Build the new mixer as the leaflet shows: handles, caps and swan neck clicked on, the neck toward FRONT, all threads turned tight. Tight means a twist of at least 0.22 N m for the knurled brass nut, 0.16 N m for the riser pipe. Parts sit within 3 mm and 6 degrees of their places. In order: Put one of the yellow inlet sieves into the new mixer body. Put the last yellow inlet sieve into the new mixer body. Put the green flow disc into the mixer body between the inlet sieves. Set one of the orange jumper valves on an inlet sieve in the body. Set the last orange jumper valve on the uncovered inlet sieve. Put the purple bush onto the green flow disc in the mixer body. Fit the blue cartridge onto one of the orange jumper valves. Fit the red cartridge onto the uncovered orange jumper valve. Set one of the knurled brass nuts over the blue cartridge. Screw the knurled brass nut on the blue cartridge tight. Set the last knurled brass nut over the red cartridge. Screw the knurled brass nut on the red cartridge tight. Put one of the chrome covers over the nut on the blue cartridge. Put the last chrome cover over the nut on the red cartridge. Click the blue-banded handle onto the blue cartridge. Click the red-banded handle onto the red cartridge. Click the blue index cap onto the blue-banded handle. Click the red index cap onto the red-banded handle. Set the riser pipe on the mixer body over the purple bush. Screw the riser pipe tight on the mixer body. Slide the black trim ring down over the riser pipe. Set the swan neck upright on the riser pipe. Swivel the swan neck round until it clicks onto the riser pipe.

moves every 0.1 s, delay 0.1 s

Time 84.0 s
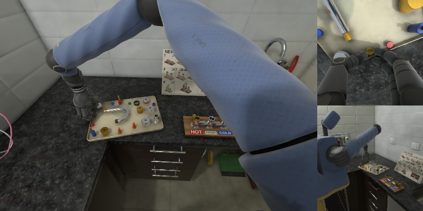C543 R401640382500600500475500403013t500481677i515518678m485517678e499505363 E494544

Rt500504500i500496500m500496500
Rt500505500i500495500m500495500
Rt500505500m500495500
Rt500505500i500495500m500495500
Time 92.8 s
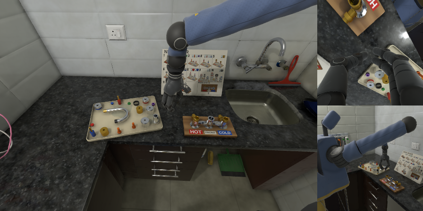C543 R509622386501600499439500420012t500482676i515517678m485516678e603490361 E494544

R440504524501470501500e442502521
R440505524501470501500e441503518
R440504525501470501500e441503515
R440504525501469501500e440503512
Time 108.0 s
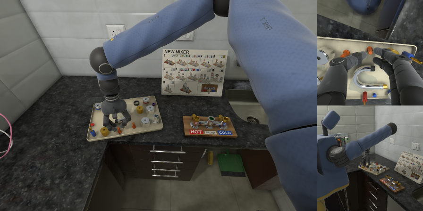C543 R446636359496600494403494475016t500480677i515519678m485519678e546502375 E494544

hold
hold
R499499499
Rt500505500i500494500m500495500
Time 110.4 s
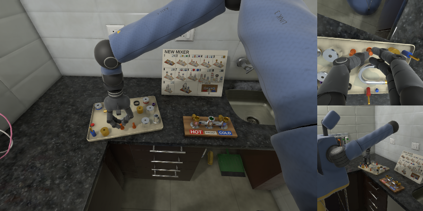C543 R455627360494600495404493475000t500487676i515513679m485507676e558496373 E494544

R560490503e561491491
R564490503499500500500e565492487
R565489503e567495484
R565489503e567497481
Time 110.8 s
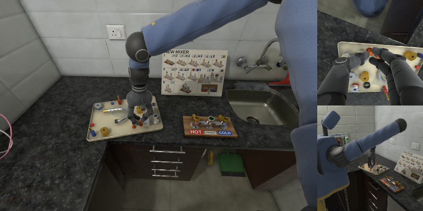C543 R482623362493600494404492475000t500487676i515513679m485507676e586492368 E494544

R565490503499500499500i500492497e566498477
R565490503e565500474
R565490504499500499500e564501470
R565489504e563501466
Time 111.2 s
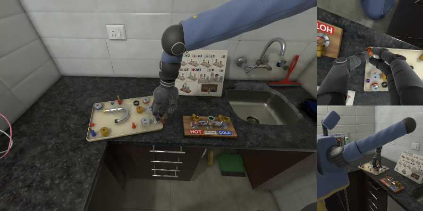C543 R510619364493599493404491475000t500487676i515513679m485507676e615492357 E494544

R565489503499500500500e561503462
R565489503e559506460
R566489504e556508458
R566490503499501499500e552510457
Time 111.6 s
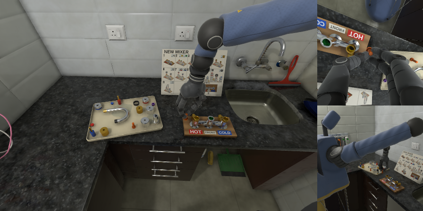C543 R538615366491599492404489475000t500487676i515513679m485507676e642494339 E494544

R566490503e548512456
R565489503e544514456
R563489504e539516458
R558491504499500499500e533517463
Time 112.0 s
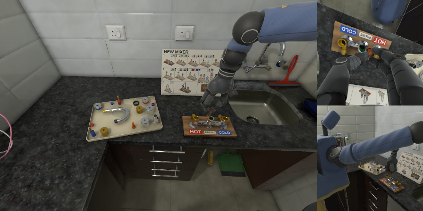C543 R566611368491599491404489476000t500487676i515513679m485507676e662500320 E494544

R548496502e525515471
R536501502
R521506502
R509510501
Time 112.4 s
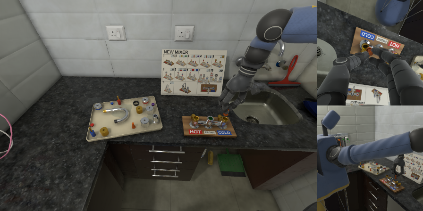C543 R581611370490599490404488476000t500487676i515513679m485507676e670505311 E494544

R502509500
R500505499
hold
hold
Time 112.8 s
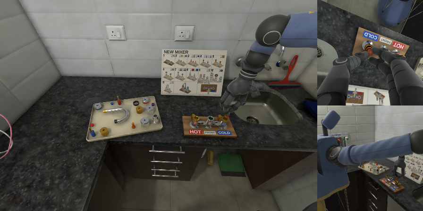C543 R583615370491599490404489476000t500487676i515513679m485507676e671507310 E494544

hold
hold
hold
hold
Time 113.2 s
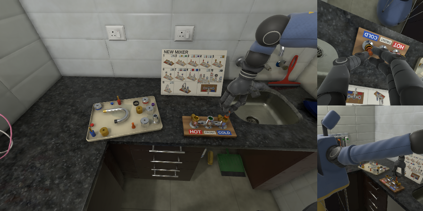C543 R583615370491599490404489476000t500487676i515513679m485507676e671507311 E494544

hold
R498498500t500504499i500491496
hold
hold
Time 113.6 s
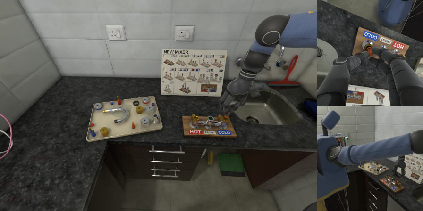C543 R583615370491599490404489476001t500486677i515512679m485507676e671507311 E494544

hold
hold
hold
hold
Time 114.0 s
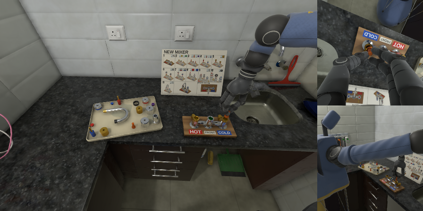C543 R583615370491599490404489476001t500486677i515512678m485507676e671507311 E494544

R499501498504500498500
R498504497507500497500
R498506497505500497500
R499507498502500499500
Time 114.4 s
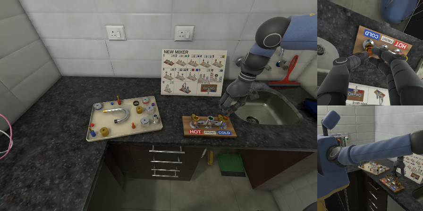C543 R583617370494600496403494476001t500486677i515512678m485507676e671508311 E494544

R499506499
R499504499
R499503499
R499502499e500500499
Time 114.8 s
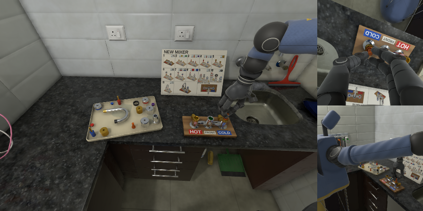C543 R583620370494600496403494475001t500486677i515512678m485507676e672509311 E494544

R499501499
hold
hold
hold
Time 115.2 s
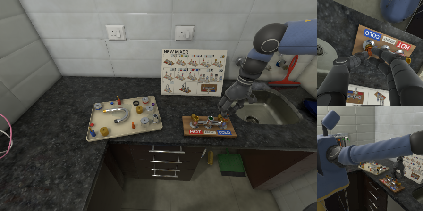C543 R583620370494600496403494475001t500486677i515512678m485507676e671508311 E494544

R499501499
R499504499
R499506499
R499505499t500504498i500495498
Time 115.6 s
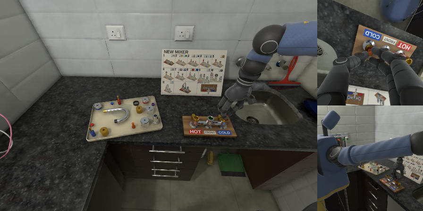C543 R583622370494600496403494475001t500486677i515512678m485507676e671509311 E494544

R499502499t500501499i500498499
Rt500499500i500501500m500501500
Rt500498500i500502500m500503500
Rt500497500i500503500m500504500
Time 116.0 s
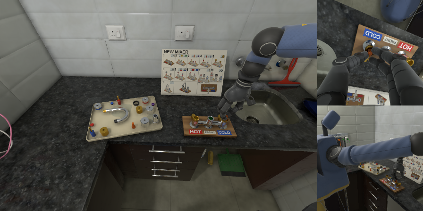C543 R583623370494600496403494476003t500485677i515514679m485508676e671510311 E494544

Rt500496500i500504500m500505500
Rt500494500i500506500m500509501
Rt500496500
Rm500507502
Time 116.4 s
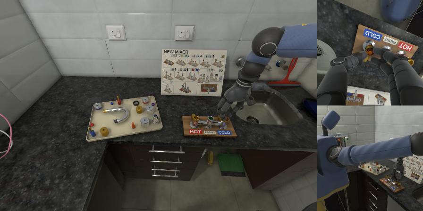C543 R583623370494600496403494475014t500480677i515518679m485514677e671510311 E494544

hold
R499498499
R499493499i500500499m500501500
R497487499
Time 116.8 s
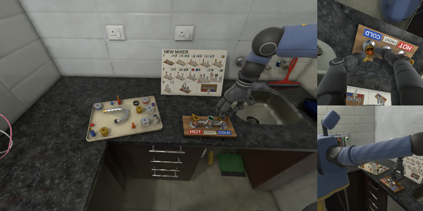C543 R583622370494600496403493475018t500479677i515520679m485519678e671509311 E494544

R489481498500502500500
R479478499500505500500
R465485499500508500500e481482519
R451495499499510500500t500501500
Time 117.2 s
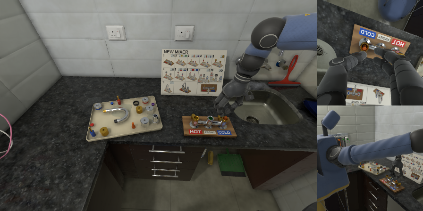C543 R576615370494600497402493481018t500479677i515520678m485519678e669506313 E494544

R441500499499513500500i500499500m500499500
R435502499500514500500e462485542
R433502499500514501500e457486542
R432502499500515501500e455490542
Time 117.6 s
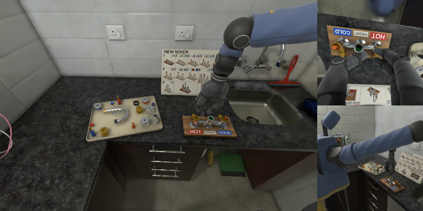C543 R548616369495600497400495502017t500480677i515519678m485519678e648495334 E494544

R433502499500515502500e453494540
R433502499500515502500e451495538
R433502498500515501500e448497537
R432502498500515501500e445500535
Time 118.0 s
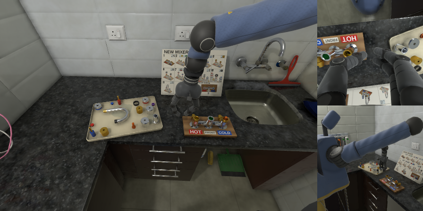C543 R523618369494600499403494522016t500480677i515519678m485519678e630492348 E494544

R432501499500515502500e445501531
R433502499500515502500e444503528
R433502499500515501500e443504526
R434502499499514501500e442507523
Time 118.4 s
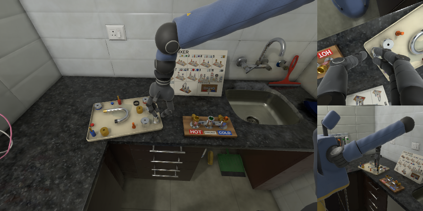C543 R495619368493600500410494543016t500480677i515519678m485519678e603490361 E494544

R437502500500513501500e446508520
R444505499500513501500e451509516
R458513499500510501500e463513513
R473519499500506501500
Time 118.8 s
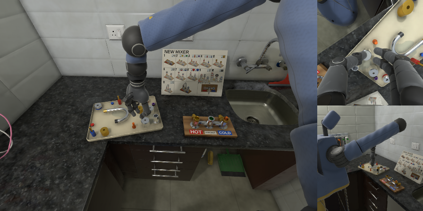C543 R470621368493600500420495560016t500480677i515519678m485519678e578492369 E494544

R487520499
R495515500501501501500
R499510499
R499505498
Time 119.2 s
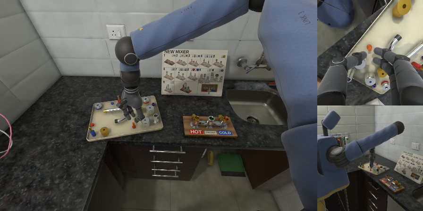C543 R465629368493600500423494563016t500480677i515519678m485519678e569498373 E494544

hold
hold
hold
hold
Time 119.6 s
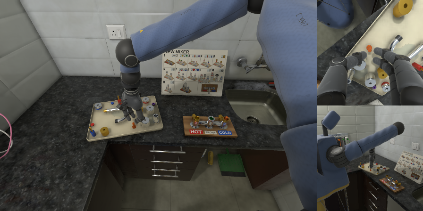C543 R465630368492600501422494563016t500480677i515519678m485519678e569499374 E494544

hold
R500499499
hold
hold
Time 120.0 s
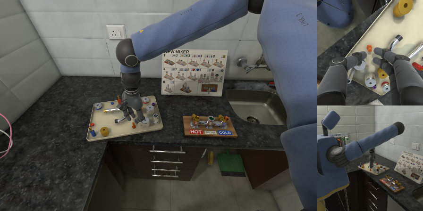C543 R465630368492600501422494563016t500480677i515519678m485519678e570499373 E494544

hold
hold
hold
hold
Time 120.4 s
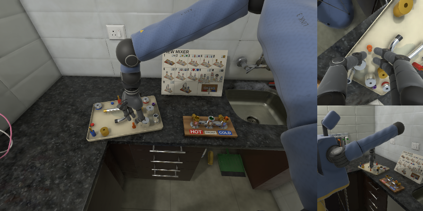C543 R465630368492600501422494563016t500480677i515519678m485519678e570499373 E494544

R499502498
R499507498
R499512499
R499514499e498510504
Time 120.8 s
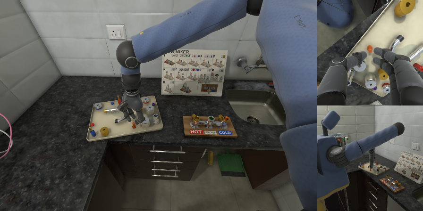C543 R465632367492600501422494563016t500480677i515519678m485519678e569501374 E494544

R499512499e498507503
R500507499
R500503498
hold
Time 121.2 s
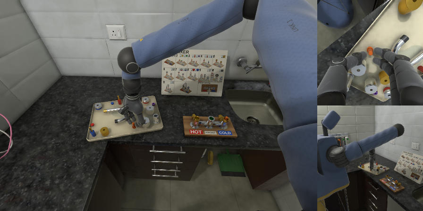C543 R465637367492600501422494563016t500480677i515519678m485519678e568504375 E494544

R499499499
Rt500505500i500497500m500496500
Ri500496500m500495500
Rt500505500i500496500m500495500
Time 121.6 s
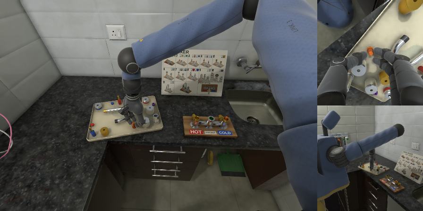C543 R465637367492600501422494563011t500483677i515517678m485516678e568504375 E494544

Rt500505500i500496500m500495500
Rt500505500i500496500m500495500
Rt500503500i500499500m500495500
Rt500500499i500501500m500495500
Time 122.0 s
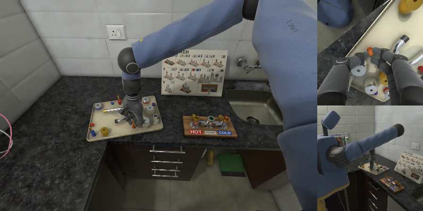C543 R465637367492600501422494563003t500487677i515515678m485510678e568504375 E494544

Rt500503498i500497499m500499499
Rt500506497i500494498m500498498
Rt500507498
hold
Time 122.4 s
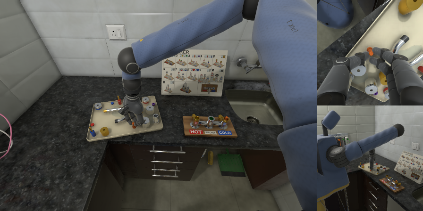C543 R465637367492600501422494563000t500489676i515515678m485507677e568504375 E494544

Ri500494498
Rt500504498
hold
hold
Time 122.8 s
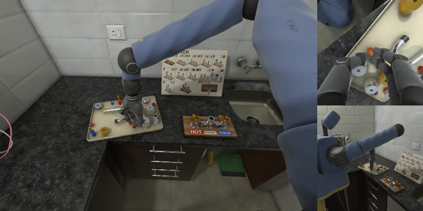C543 R465637367492600501422494563000t500489676i515515678m485507676e568504375 E494544

R499494499
R500487499
R503476499
R508469499e515480491
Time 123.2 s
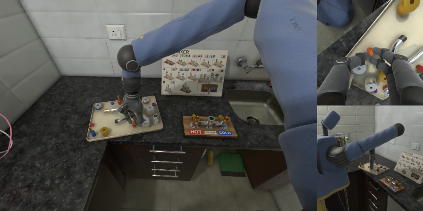C543 R466632367492600501422494563000t500489676i515515678m485507676e570501374 E494544

R521470499
R534477499500500501500
R549483500e558494485
R559486501499500501500e564496480
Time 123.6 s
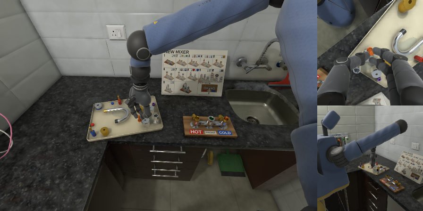C543 R480622368491600501423492563000t500489676i515515678m485507676e588494368 E494544

R561487500e567497476
R561487499e567500473
R561486499500501500500e567501468
R562487500500501501500e566502463
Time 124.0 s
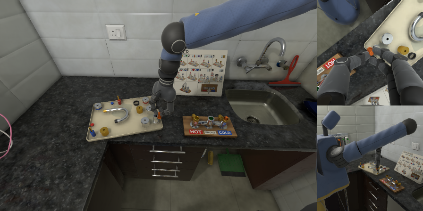C543 R507617368489599501423491563000t500489676i515515678m485507676e617493357 E494544

R563487500e565505460
R562487500499500500500e559508459
R559488500499500500500e555510458
R552489500e549510460
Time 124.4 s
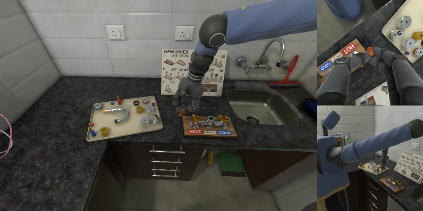C543 R530612369487599500423490564000t500489676i515515678m485507676e638495343 E494544

R541495500t500504499i500493497
R530501500500500499500
R517507500
R507510500
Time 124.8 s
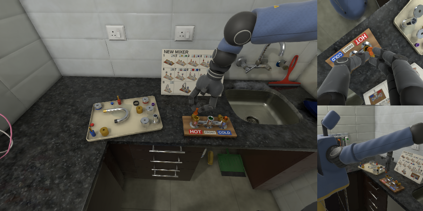C543 R547611370486599500424489564000t500488677i515514678m485507676e654500330 E494544

R501508500
R499504499
R499501498
hold
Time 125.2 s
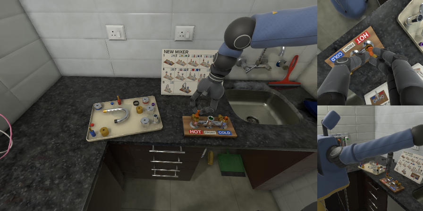C543 R548615369487599500423490564000t500488677i515514678m485507676e656502330 E494544

hold
hold
hold
hold
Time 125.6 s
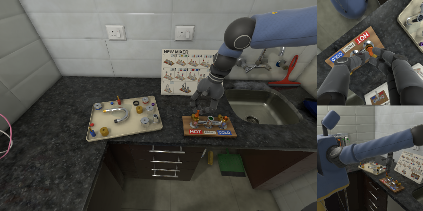C543 R548615370487599500423490564000t500488677i515514678m485507676e655502330 E494544

hold
R498498499
hold
R499499499
